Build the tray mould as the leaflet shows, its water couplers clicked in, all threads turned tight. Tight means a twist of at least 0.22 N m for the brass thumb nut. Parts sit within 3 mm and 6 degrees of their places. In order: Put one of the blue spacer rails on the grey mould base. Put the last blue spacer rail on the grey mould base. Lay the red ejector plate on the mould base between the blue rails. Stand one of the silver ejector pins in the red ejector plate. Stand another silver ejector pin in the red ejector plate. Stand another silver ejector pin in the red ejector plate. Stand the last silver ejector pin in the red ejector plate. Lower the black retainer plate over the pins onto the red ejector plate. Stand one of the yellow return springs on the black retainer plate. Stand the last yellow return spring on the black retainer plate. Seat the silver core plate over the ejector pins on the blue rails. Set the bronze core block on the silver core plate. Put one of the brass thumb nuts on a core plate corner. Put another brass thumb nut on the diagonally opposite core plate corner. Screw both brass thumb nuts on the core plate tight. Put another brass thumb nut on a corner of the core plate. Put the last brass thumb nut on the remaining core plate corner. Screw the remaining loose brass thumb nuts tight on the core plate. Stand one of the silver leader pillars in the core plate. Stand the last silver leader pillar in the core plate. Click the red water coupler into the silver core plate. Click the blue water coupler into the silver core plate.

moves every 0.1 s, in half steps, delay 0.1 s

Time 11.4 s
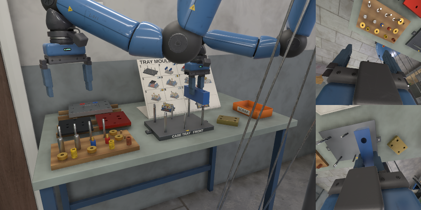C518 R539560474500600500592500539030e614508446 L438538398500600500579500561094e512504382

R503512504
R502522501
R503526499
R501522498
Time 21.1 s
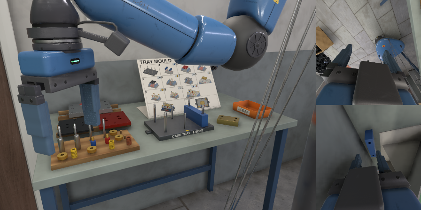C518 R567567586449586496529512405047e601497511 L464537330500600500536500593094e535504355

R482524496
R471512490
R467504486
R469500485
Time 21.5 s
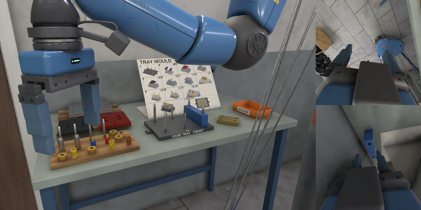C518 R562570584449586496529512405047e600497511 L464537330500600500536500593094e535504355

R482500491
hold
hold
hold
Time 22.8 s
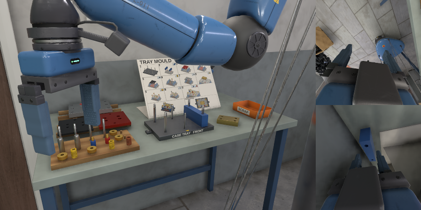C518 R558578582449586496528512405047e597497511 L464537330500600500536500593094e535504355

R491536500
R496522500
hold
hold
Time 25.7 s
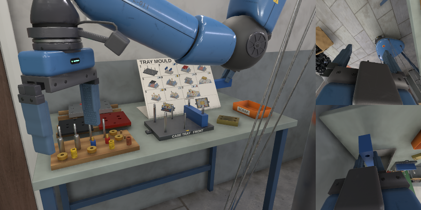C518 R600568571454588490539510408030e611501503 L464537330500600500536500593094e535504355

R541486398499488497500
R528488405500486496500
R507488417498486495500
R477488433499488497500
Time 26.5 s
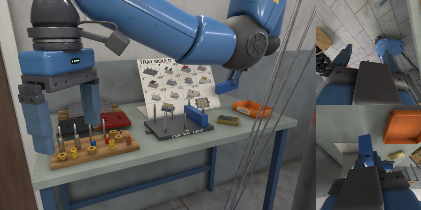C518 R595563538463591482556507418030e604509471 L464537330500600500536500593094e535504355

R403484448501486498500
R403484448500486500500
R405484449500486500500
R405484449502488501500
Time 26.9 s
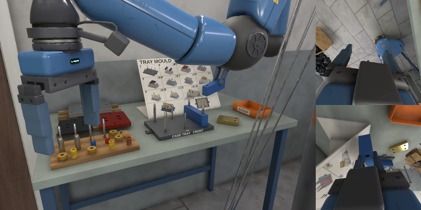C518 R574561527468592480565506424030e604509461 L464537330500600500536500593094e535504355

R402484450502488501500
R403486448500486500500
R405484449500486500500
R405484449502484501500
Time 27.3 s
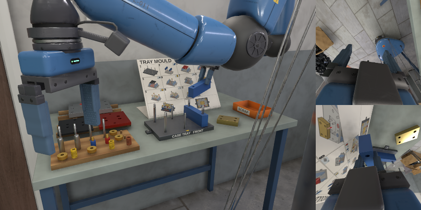C518 R553559516472593478572506431030e607509458 L464537330500600500536500593094e535504355

R405486447500480500500
R419488443497472501500
R430488442494466504500
R443490443492464503500
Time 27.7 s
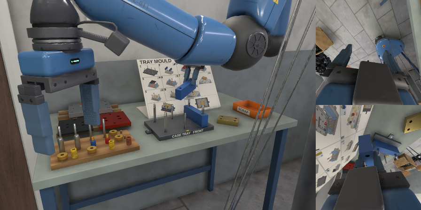C518 R534557504477594474584505445030e606509464 L464537330500600500536500593094e535504355

R448492446492464503500
R450492447492464503500
R451492445493464501500
R451492445493464501500
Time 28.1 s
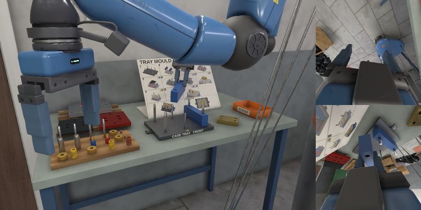C518 R523556492485592464595504470030e599509469 L464537330500600500536500593094e535504355

R453492446491462500500
R454492449492462498500
R454492449492464498500
R454492449492464498500
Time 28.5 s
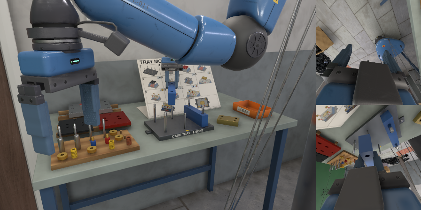C518 R511555479500590456600501502030e585507474 L464537330500600500536500593094e535504355

R454492449492464498500
R454492449492464498500
R457496450495464497500
R464506460495470497500
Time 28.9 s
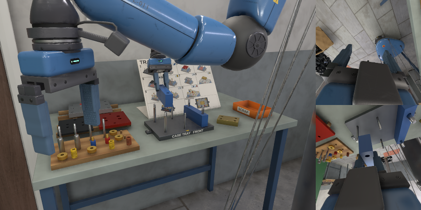C518 R502555469512588454597500526030e574504475 L464537330500600500536500593094e535504355

R473514469495478497500
R487510485
R497500496
hold
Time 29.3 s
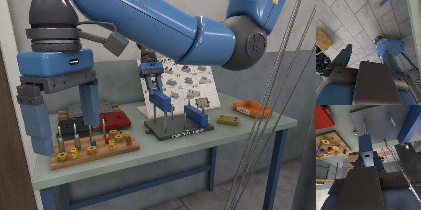C518 R497558463520587455592499539030e564500474 L464538330500600500536500593094e535504355

hold
R503502504496498500500
R505508504
R503512504496498500500
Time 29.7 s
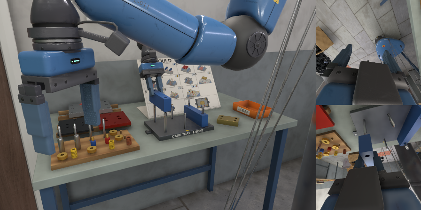C518 R497559464520586454592500539030e564500474 L464537330500600500536500593094e535504355

R502514501
R500514500
R500514500
hold
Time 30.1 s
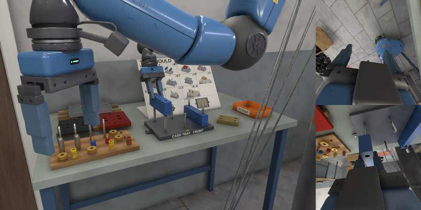C518 R497563464520586453592501540030e563499475 L464537330500600500536500593094e535504355

hold
R503496499
hold
hold
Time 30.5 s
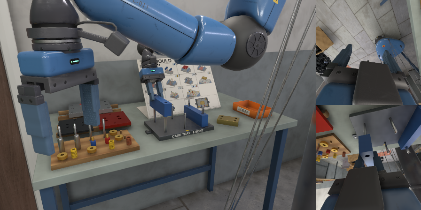C518 R498564464520586453592501540030e563499475 L464538330500600500536500593094e535504355

R500498500
R500502500498502499500
R501504498
R501506498
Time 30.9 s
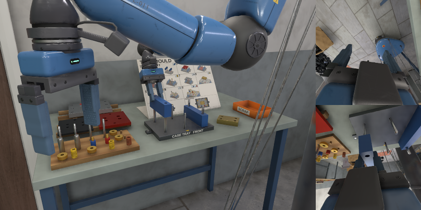C518 R498564464520586453592501539030e563499475 L464538330500600500536500593094e535504355

hold
hold
hold
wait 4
R503520499
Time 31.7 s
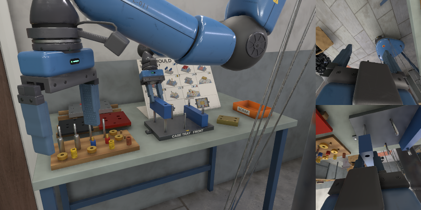C518 R498566464519586453592501539030e563499475 L464538330500600500536500593094e535504355

R501546498
R501556498
R501552498500500500500
R501540498
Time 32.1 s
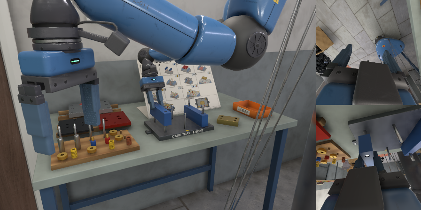C518 R498574464520586453592500539030e560498475 L464537330500600500536500593094e535504355

R502528501
R502512501
hold
hold
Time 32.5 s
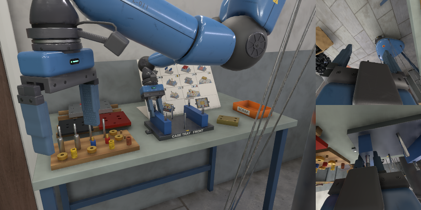C518 R498582464519586453592500539030e557496476 L464538330500600500536500593094e535504355

R500496500
R501498498500500500514
hold
R500496500
hold
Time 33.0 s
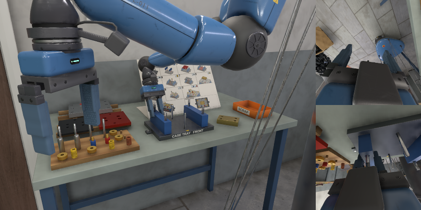C518 R498581464519586453592500539044e557496476 L464537330500600500536500593094e535504355

hold
hold
hold
hold
hold
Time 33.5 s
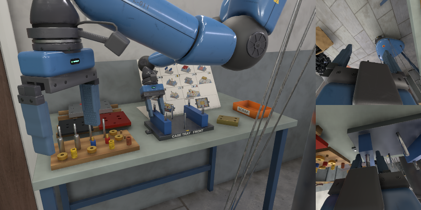C518 R498581464519586453592500539044e557496476 L464538330500600500536500593094e535504355

hold
R501468498 L508506529499512502500
R502436501502496501500 L519514558497526501500
R504430515503488504500 L524518574497534501500
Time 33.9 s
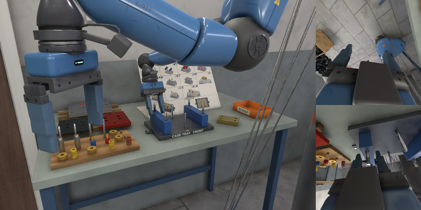C518 R497574464520587454592501540044e560498475 L466539336500600499544501590094e539505358

R506438529505478507500 L525518581496536503500
R504456538507470508500 L526520584496538503500
R503476539506468510500 L524522583497538501500
R501490538506466510500 L522522582499536502500
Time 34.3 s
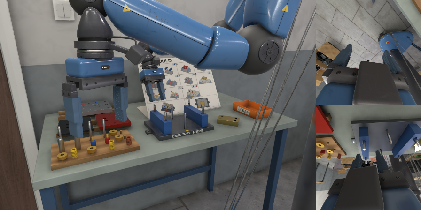C518 R498565470522590461583503555044e562499475 L471543352498600497565504576094e547507363

R503496539506466512500 L522520582498536504500
R502498541506466512500 L525520581498538504500
R502500541506466512500 L525520581498538504500
R503502539503466512500 L526522584501536503500
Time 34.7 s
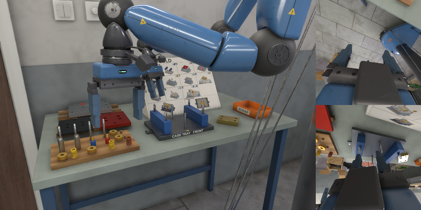C518 R499564480523593472563508577044e562499477 L477548372494600496586507551094e557509366

R503506539502466514500 L523520585501536503500
R502510537503470512500 L524520583501538503500
R499512529502474510500 L524520583500538504500
R499508515500484504500 L524522583500536504500
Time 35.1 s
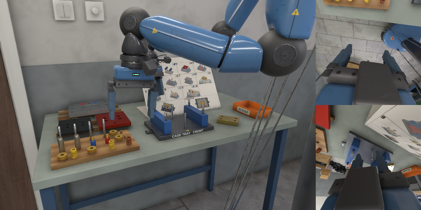C518 R499566487520595478545511589044e564499478 L481552389491600497596509528094e561509367

R500502504 L523520580501536503500
L519516567501530503500
L513512551501522503500
L507506528
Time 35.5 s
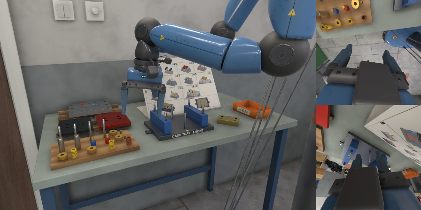C518 R499567488520596478540512591044e563499478 L486557405488599499599512504094e563509367

hold
hold
hold
hold
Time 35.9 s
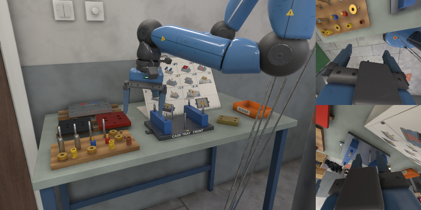C518 R499567488520596478541512591044e564499478 L487557407488599500599512501094e562509367

L500500500500502500500
hold
R499502502
hold
hold
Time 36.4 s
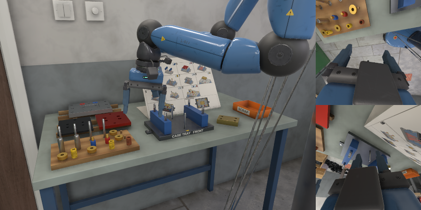C518 R499567488520596478541512591044e563499478 L487557407488599500599512501094e562509367

hold
B501501500
B505505500
B511511500
B517516499
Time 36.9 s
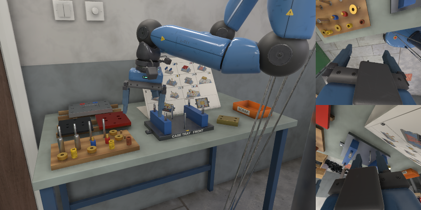C518 R499567488520596478541512591044e562499478 L486557406487599500599513501094e561509366

B522521499
R493502497500500500500 B526525499
B529528499
B532530499
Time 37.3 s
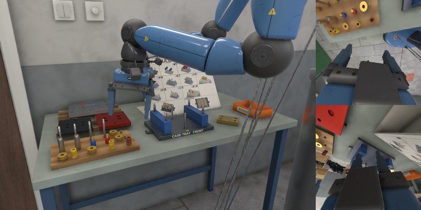C518 R487567483519596478541512590044e551499473 L474557402488599500599512500094e550509362

B534532499
B534533499
B534533499
B533532499
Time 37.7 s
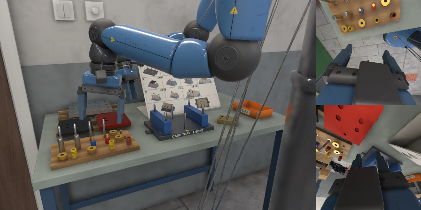C518 R468567476519596478541512590044e532499465 L455557394488599500599512500094e531509354

B532530499
R502498501 B529527499
B525524499
B520520499
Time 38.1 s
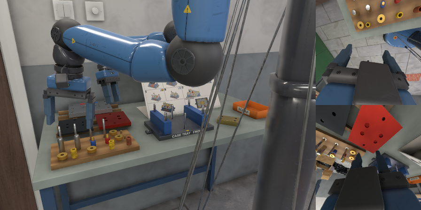C518 R450567469519596478541512590044e515499458 L437557387488599500599512500094e512509347

B515515499
B510509500
B505504500
hold
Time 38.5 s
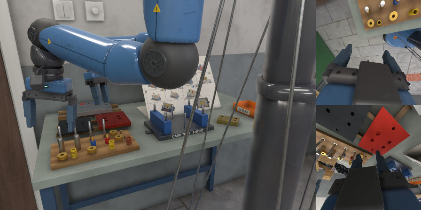C518 R441567465519596478542512590044e506499454 L427557383488599500599512499094e503509343

hold
hold
hold
hold
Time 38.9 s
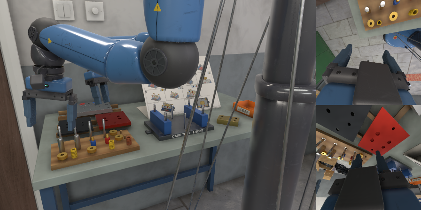C518 R441567466519596478542513590044e505499454 L428557384488599500599512499094e503509343

R498502513500486504503 L506504525500512500460
R500502527499472511500 L518508555501526503460
R503502535498468513500 L524510574500532504460
R503502535497468512500 L526510579500534504500
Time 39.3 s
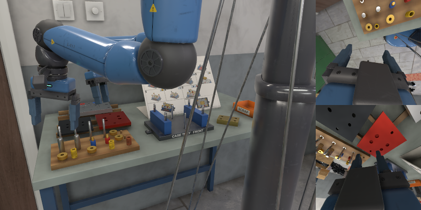C518 R441567468517596480532514594047e506499455 L429558389487599502599513490094e502509343

R501504534497468512500 L525508581501536503462
R500504531497468512500 L524510578503536504500
R500504531497468512500 L524512578503534504500
R501506530495468511500 L524512578504534502500
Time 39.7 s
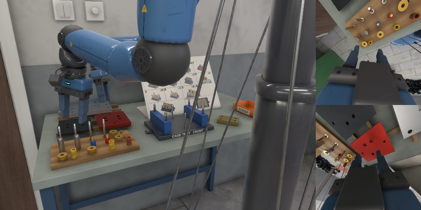C518 R441568476513597481506518598047e507499457 L435560407485599505592516464053e500509347

R501508530495468511500 L526510579504536502500
R501510530493468510500 L526510579503536504500
R503516530493468510500 L526510579503536504500
R501522530493470510500 L526508579504534502500
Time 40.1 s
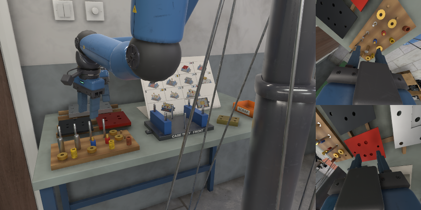C518 R442570483510597479477523595047e506498461 L441563427485598512577519439046e496507355

R499528520495480506500 L526510579504534502500
R501530507498490504500 L526512579504536502500
R501520503 L526514579504536502500
L527518578504534502500
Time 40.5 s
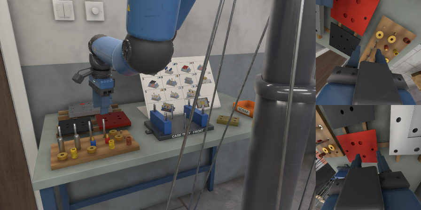C518 R442576486509597477464525590047e504497464 L446566442487598517560521423046e493506363

R500500500 L525526572504532502500
L522534564504528502500
L514538540502518501500
L506536516502508501500
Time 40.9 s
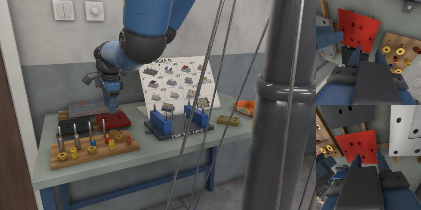C518 R442577487509597477464524590047e504496464 L452573459490597522538524410046e490501376

L501522503
hold
R501498498
hold
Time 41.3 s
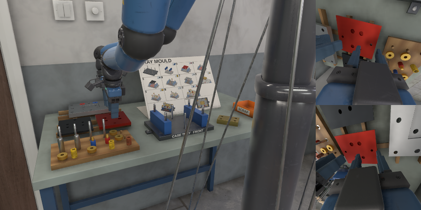C518 R442577487509597477464524590047e504496464 L452577460491597522536524410046e490501376

R502504501 L501504498
R503522504 L504522502501500498500
R502540505 L505542504
R503544504 L503546504
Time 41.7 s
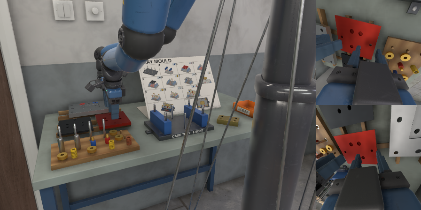C518 R442580487509597477464524590047e502495465 L453580460491597523536524410046e489500378

R501538503 L500540500
R500524500 L500522500
R501508498 L500508500
R503500493501500498500 L500502504
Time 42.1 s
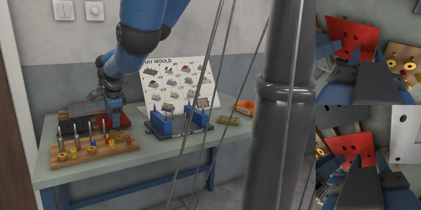C518 R442587488509597477464525590047e499493467 L453587461491597523536524410046e488499380

R505500489 L497498510
R506500487500500500500 L496498513
R507500486 L494500513
hold
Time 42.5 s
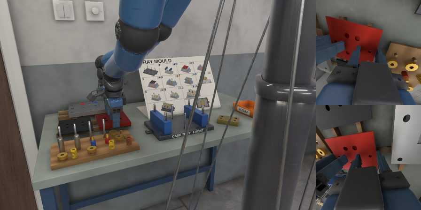C518 R443587486509597478464524590048e501494466 L453588462492597522536524410047e487497383

hold
L494496513
hold
R506500487 L494492513
